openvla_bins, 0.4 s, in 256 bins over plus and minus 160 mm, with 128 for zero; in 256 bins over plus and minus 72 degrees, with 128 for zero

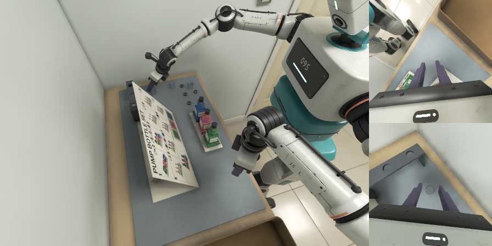R -185 -211 1008, -43 33 84, 47 -71 52, 56. L 183 151 601, 1 59 81, -46 72 -52, 35. Base. Camera 754, -1 -59 -81

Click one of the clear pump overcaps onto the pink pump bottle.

128 135 138 129 129 129 57 128 128 128 128 128 128 69 128 128 128
